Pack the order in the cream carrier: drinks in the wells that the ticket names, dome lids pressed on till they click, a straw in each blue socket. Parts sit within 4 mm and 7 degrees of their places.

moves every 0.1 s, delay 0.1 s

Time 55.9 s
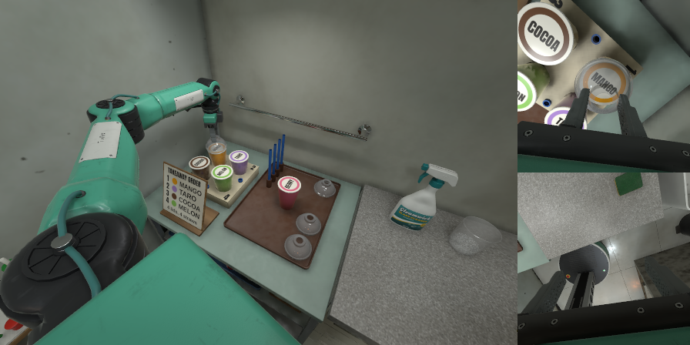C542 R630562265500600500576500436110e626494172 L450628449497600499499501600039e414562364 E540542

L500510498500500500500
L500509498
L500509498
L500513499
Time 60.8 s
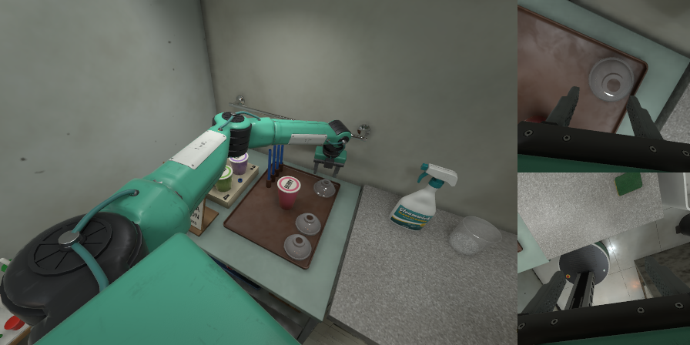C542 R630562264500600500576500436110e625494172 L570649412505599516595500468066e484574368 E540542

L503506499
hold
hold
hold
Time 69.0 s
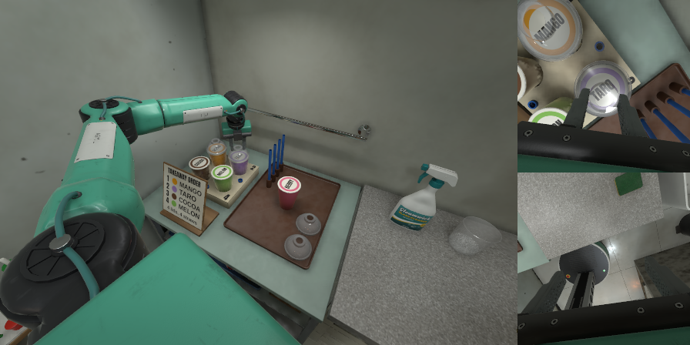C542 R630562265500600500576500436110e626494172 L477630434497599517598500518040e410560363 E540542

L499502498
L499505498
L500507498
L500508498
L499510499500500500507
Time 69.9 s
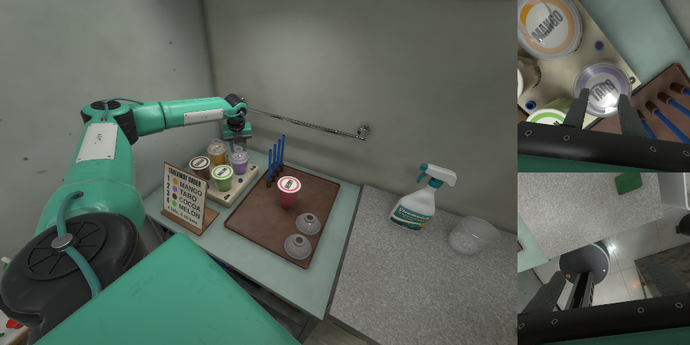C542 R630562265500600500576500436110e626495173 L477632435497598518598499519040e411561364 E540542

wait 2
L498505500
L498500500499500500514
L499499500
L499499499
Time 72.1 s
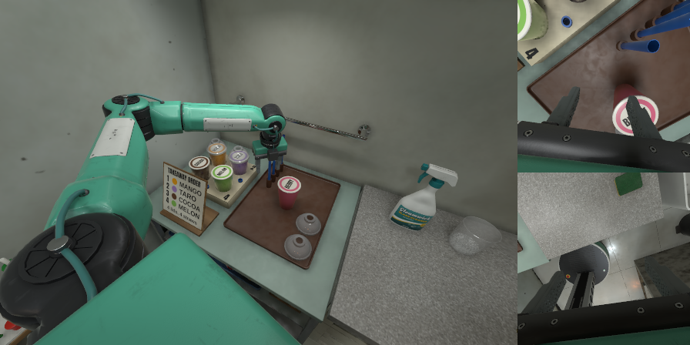C542 R630562265500600500576500436110e626494172 L512629394497600508596500527065e424561369 E540542

L538508467498498499500
L538510467498498499500e534505508
L537514467497497499500e536506507
L536518469497497499500e537510505
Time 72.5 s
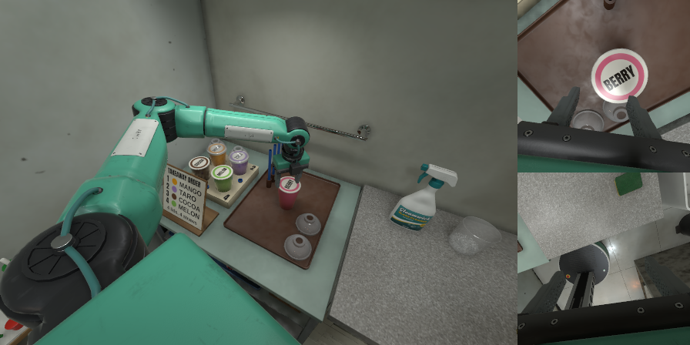C542 R630562265500600500576500436110e626494172 L529634380498600504595500531065e438563372 E540542

L535523471497497499500e535515503
L532526473498498498500e534514502
L525528478498498499500e529517500
L519525483e523515499
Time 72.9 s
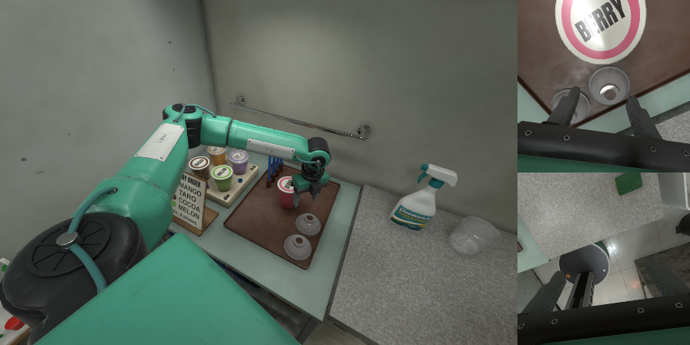C542 R630562264500600500576500436110e625494172 L543645369499600501594501535065e453569373 E540542

L512519488
L506514493500500499500
L502506497
hold
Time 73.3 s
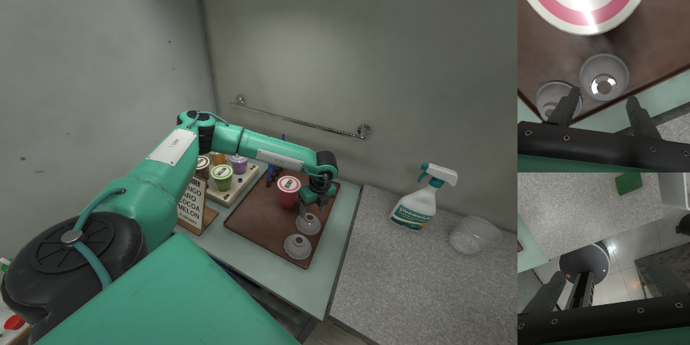C542 R630561264500600500576500436110e625494172 L547652366500600500594500535065e457573373 E540542

hold
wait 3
L499499500
L498499501
hold
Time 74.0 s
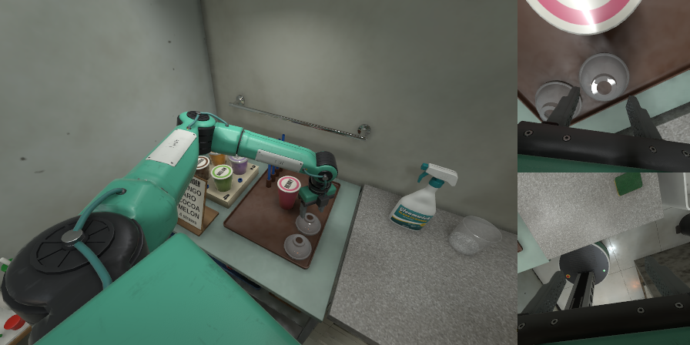C542 R630561265500600500576500436110e625494172 L547652366500600500594500535065e457573373 E540542

hold
hold
L499505499500500500487
L499511499
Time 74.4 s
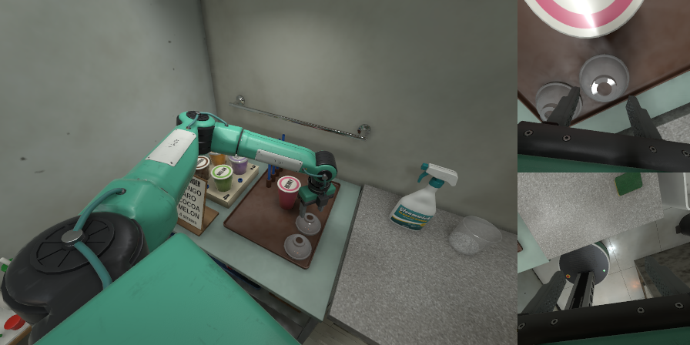C542 R630561265500600500576500436110e625494172 L546652366500600500594500535065e457573373 E540542

L499515499
L500515500
L500513500
L499509499
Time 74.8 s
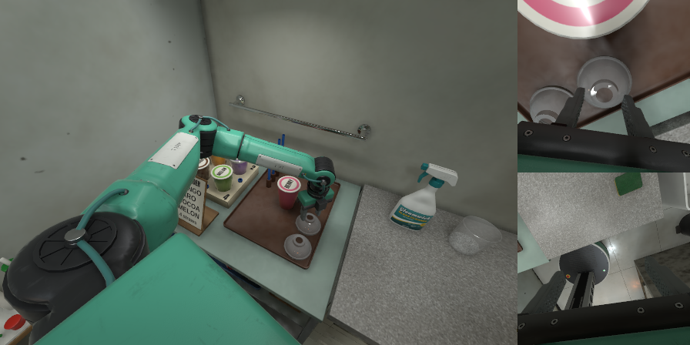C542 R630561265500600500576500436110e625494172 L547659366500600500594500535052e458576372 E540542

L499504499
hold
hold
L499499500500500500485
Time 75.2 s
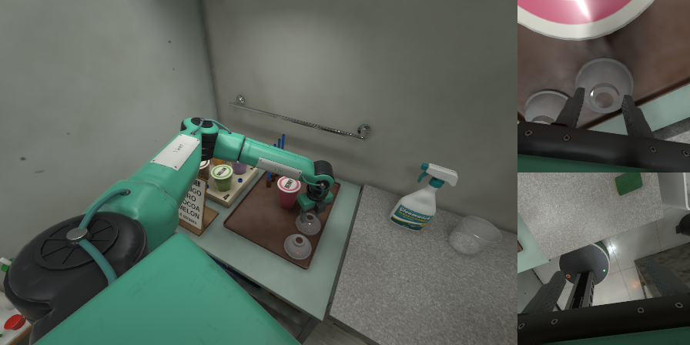C542 R630561265500600500576500436110e625494172 L546660366500600500594500535052e458577372 E540542

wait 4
L499499499500500500496
hold
hold
L499491499
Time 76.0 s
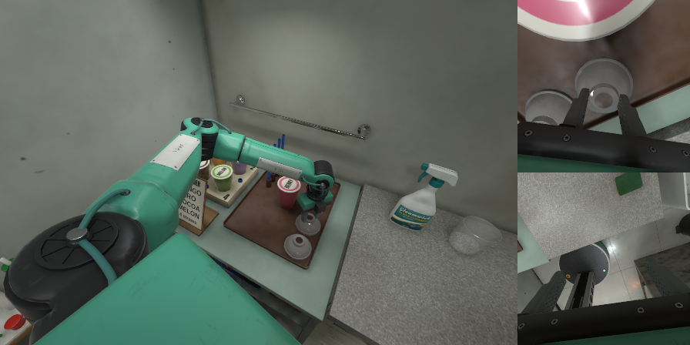C542 R630561265500600500576500436110e625494172 L546660366500600500594500535040e458577372 E540542

L498482499
L489472500
L478467499
L466468496
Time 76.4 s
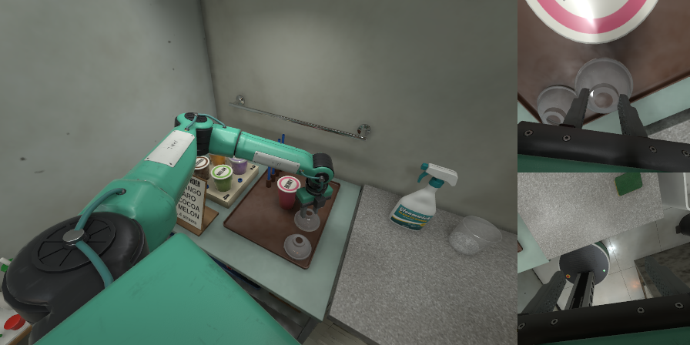C542 R630561264500600500576500436110e625494172 L542650366500600500594500535040e452572373 E540542

L457473492
L452478494
L451482500
L451483509e452488489
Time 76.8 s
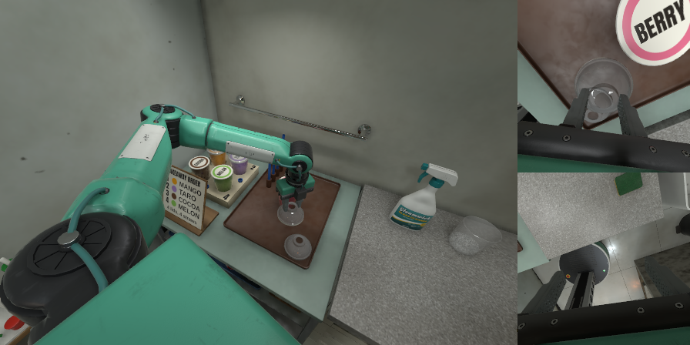C542 R630561265500600500576500436110e625494172 L522640364500600500594500535040e431566371 E540542

L453483516e454487487
L455484522e457490485
L457484526e461493484
L459483529e465492484
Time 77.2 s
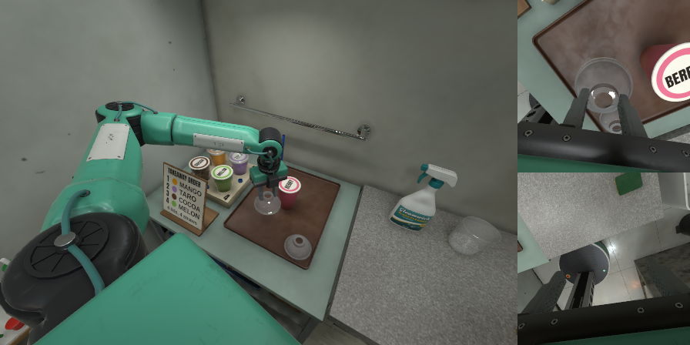C542 R630562265500600500576500436110e626495172 L503633374500600500594500535040e412562364 E540542

L460484531e469494484
L461484532e474495485
L462484532
L461487531
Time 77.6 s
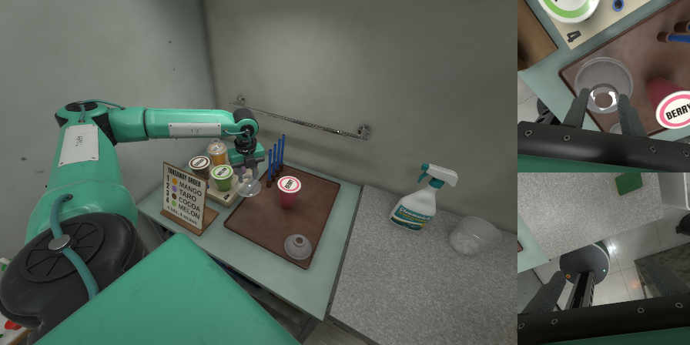C542 R630562265500600500576500436110e626494172 L485626388500600499594500535040e399559356 E540542

L460488532
L461489532
L463492530
L469494525
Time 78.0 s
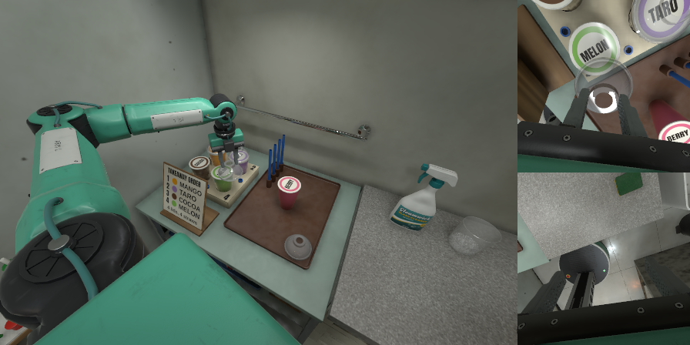C542 R630562265500600500576500436110e626494172 L468622402500600499594500535040e392559351 E540542

L476497519
L487502510501500500500
L495506503
L499505500
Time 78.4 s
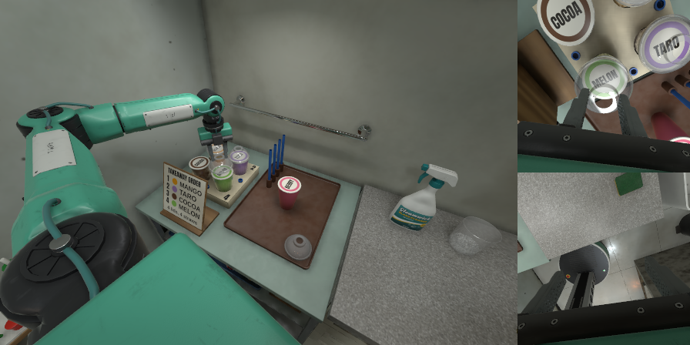C542 R630562265500600500576500436110e626494172 L461623408500600500594500535040e390559349 E540542

hold
hold
L500498498
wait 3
L501498498
hold
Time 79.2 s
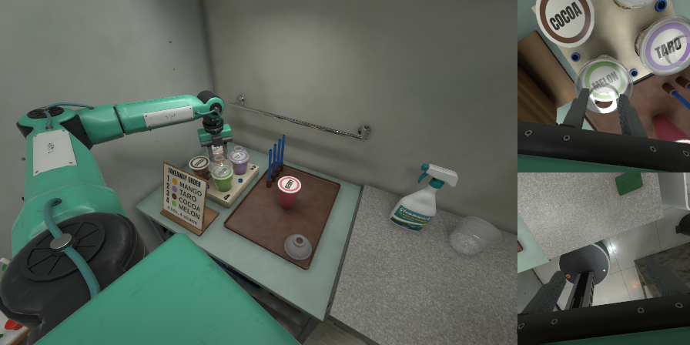C542 R630562265500600500576500436110e626494172 L461624408500600500594500535040e390559349 E540542

hold
hold
L500507499
L501514499
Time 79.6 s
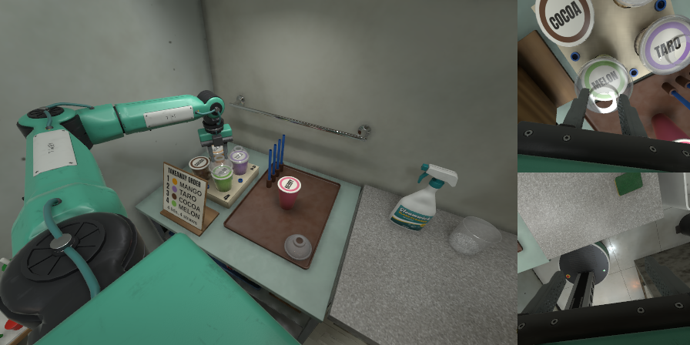C542 R630562265500600500576500436110e626494172 L462625408500600500594500535040e390559349 E540542

L501515499
L501513499
L500511499
L500509498
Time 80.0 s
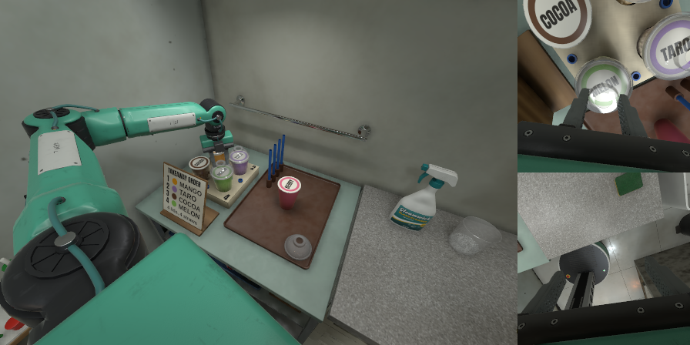C542 R630562265500600500576500436110e626494172 L462631408500600500594500535040e391560350 E540542

L500510498
L499514499
hold
L499512499
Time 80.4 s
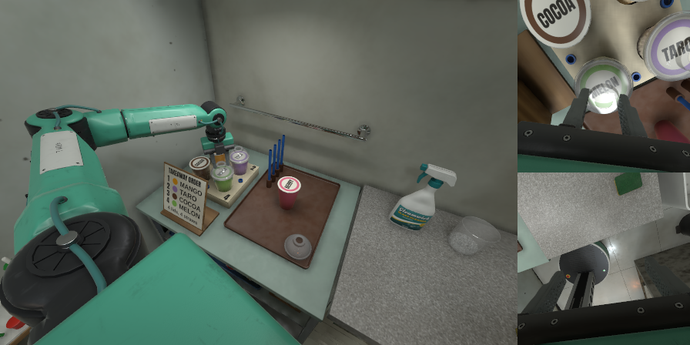C542 R630562265500600500576500436110e626495173 L462632409500600501594500535040e391560352 E540542

hold
hold
L499505499
L499500499499500500514
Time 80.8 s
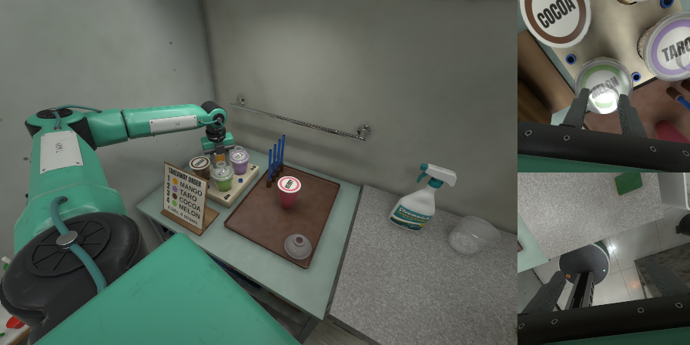C542 R630562265500600500576500436110e626495173 L462632409500600501594500535040e391560351 E540542

L499499499
hold
L499497498
L500495498
